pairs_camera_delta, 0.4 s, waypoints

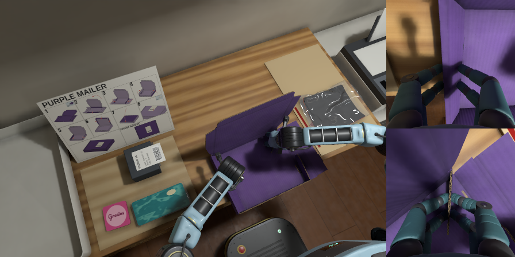R 334 55 1064, 6 11 99, 97 22 -8, 0, tips 19 -6 128, 19 6 127, -19 4 130, -19 -8 130. L 126 206 995, 5 35 93, 92 -37 10, 24, tips 19 20 130, 19 -20 130, -19 -19 130, -19 19 129. Base. Camera 1030, 0 -38 -93

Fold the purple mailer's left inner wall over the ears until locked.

R: position x=+1 y=+5 z=+13 rotation rx=-2.8 ry=+0.4 rz=-1.4 thumb thumb_x=+0 thumb_y=+25 thumb_z=-17 index index_x=+0 index_y=-37 index_z=-30 middle middle_x=+0 middle_y=-38 middle_z=-34 ring ring_x=+0 ring_y=+40 ring_z=-34 | L: position x=-7 y=+7 z=+14 rotation rx=-1.2 ry=-2.1 rz=+0.8 grip=-7 thumb thumb_x=+0 thumb_y=-3 thumb_z=+0 index index_x=+0 index_y=+5 index_z=-1 middle middle_x=+0 middle_y=+5 middle_z=-1 ring ring_x=+0 ring_y=-6 ring_z=-1 | base forward=+0 left=+0 turn_left=+0.0
